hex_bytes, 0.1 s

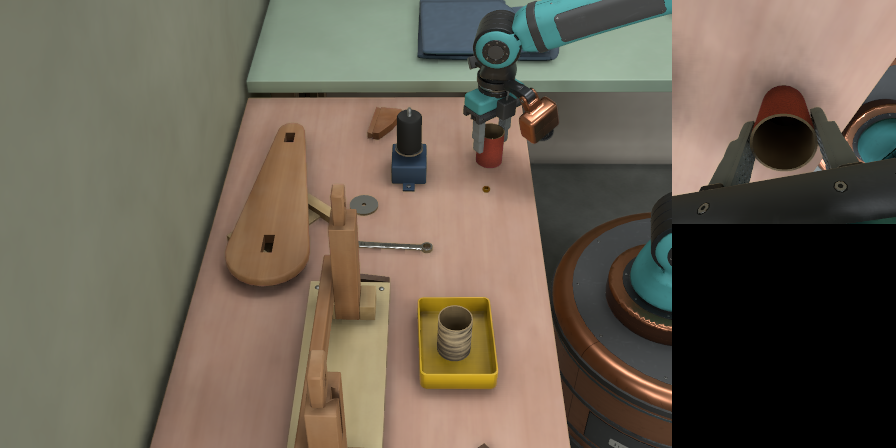R 248 1000 1319, 0 100 0, 84 0 55, 51. Camera 1050, -4 67 74, 100 6 0

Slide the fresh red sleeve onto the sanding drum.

7FA7F77818008008008C6
